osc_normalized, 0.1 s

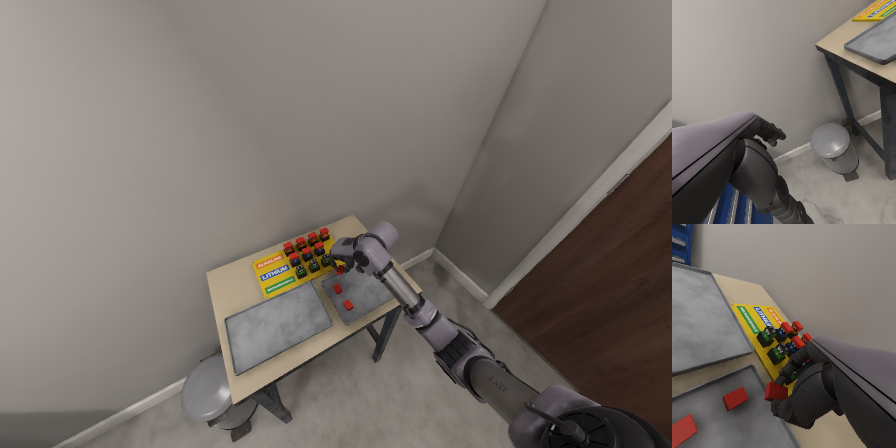R 550 -366 69, 1 1 -100, 96 29 2, 7, tips 14 31 124, 22 61 125, 5 45 64, -12 42 56, -27 39 52. L 414 301 58, 0 0 -100, -100 0 0, 96, tips 15 12 123, 26 -105 124, 5 -106 125, -16 -106 122, -40 -102 103. Base. Head -41 45. Camera 221 -54 722, 53 -47 -70, -66 -75 0

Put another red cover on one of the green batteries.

[0.082, -0.004, 0.021, 0.002, 0.014, -0.176, 1.00, 0.000, 0.000, 0.000, 0.000, 0.000, 0.000, 0.000, 0.000, 0.000, 0.000, 0.000, 0.000, -0.001, 0.006, -0.004, 0.000, 0.000, 0.000, 0.000, 0.000, 0.000, -1.00, 0.000, 0.000, 0.000, 0.000, 0.000, 0.000, 0.000, 0.000, 0.000, 0.000, 0.000, 0.000, 0.000, 0.000, 0.000, 0.000, 0.000, 0.000, 0.000, 0.000]
